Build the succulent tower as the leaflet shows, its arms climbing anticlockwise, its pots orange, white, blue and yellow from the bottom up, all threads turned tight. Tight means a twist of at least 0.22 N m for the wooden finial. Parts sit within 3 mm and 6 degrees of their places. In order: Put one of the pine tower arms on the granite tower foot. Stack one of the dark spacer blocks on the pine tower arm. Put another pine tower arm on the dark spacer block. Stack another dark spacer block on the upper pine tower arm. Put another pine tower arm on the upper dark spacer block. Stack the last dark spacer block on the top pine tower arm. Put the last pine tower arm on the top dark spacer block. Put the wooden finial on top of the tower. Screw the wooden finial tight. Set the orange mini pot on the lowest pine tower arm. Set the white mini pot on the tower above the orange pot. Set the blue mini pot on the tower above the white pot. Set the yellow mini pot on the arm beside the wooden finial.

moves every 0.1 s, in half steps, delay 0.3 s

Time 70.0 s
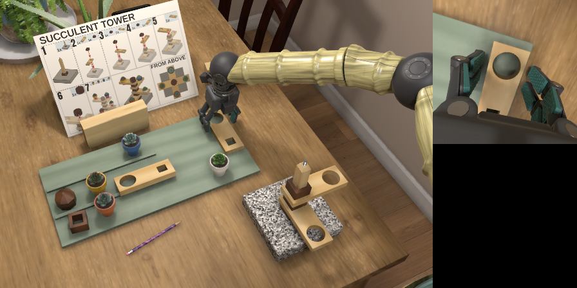C551 R508773491494599513591500542075e605667425

R499500497500500500460
R498500499500500500460
R500500500500500500460
R500500500500500500490
R500500500500500500490
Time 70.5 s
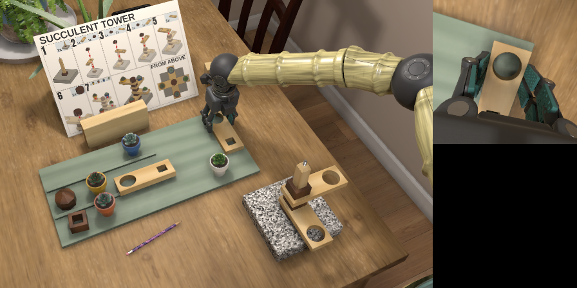C551 R508774491494599513591500542058e605668426

R500500500500500500490
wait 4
R498478499
R498456499
R501442498
R501440498
R500440500
R500442500
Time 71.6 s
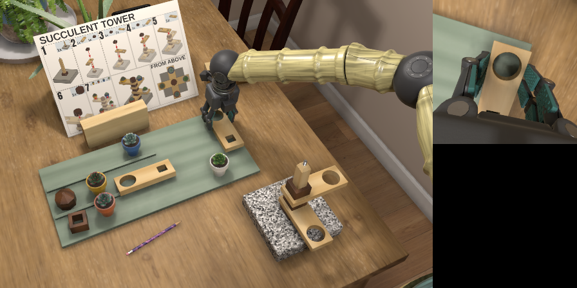C551 R508768491494599513591500542058e607664425

R499442497
R500440496
R503434495
R508432488
R513428478
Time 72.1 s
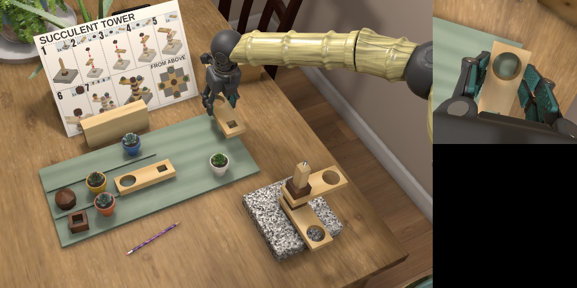C551 R508752491494599513591500542058e610655423

R522426464
R533428447
R541434433
R547440423
R549446417
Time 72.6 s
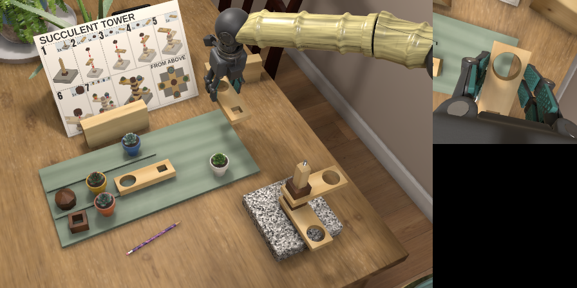C551 R512732485494599514591500542058e620643419

R550452415
R553456414
R554460413e577478471
R555464411
R555468409
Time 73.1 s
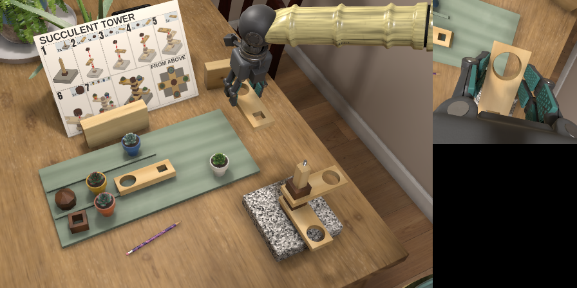C551 R525717463494599514591500542058e640631411

R555472409
R556480407
R556486407
R555490411
R549494417
